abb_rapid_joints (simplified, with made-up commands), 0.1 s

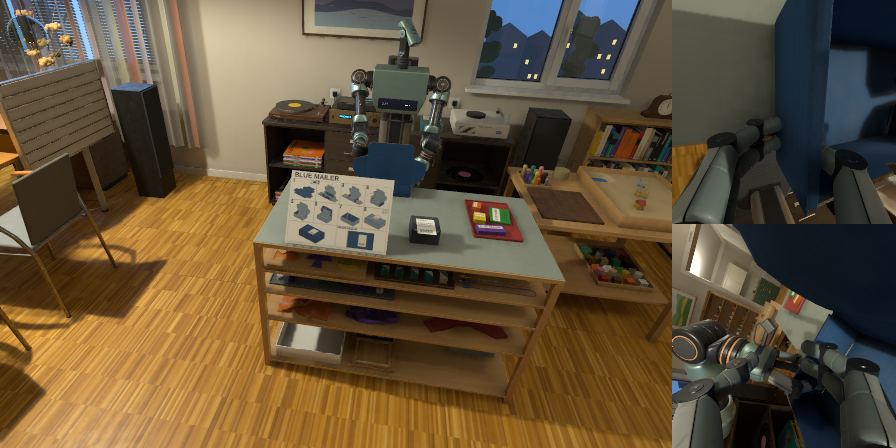R joints 36 -9 60 68 -86 69, 608 68 938, 3 97 -25, 49 -23 -84, 46, tips 0 -37 146, 12 26 147, -12 26 147. L joints 23 -5 91 16 -105 99, 560 122 829, 14 -36 -92, 0 -93 36, 7, tips 0 14 145, 12 -10 145, -12 -10 145. Torso joints 675. Base. Camera 2476 37 1754, -83 -13 -54, -18 98 3
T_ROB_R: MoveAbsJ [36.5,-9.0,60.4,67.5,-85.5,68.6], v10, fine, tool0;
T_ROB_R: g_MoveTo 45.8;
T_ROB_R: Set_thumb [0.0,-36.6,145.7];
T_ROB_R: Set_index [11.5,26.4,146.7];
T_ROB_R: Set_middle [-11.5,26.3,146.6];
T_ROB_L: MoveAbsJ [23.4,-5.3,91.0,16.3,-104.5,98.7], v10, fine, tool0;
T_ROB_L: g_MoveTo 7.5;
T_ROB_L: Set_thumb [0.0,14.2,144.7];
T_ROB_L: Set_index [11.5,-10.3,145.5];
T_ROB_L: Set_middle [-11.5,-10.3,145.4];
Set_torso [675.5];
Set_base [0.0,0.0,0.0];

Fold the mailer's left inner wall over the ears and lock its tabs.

T_ROB_R: MoveAbsJ [36.1,-11.7,57.4,67.9,-81.4,75.4], v200, fine, tool0;
T_ROB_R: g_MoveTo 31.7;
T_ROB_R: Set_thumb [0.0,-24.6,145.7];
T_ROB_R: Set_index [11.5,22.8,146.7];
T_ROB_R: Set_middle [-11.5,22.8,146.6];
T_ROB_L: MoveAbsJ [23.4,-5.1,90.7,16.6,-104.3,98.8], v20, fine, tool0;
T_ROB_L: g_MoveTo 0.0;
T_ROB_L: Set_thumb [0.0,8.9,142.5];
T_ROB_L: Set_index [11.5,-8.3,145.1];
T_ROB_L: Set_middle [-11.5,-6.3,144.1];
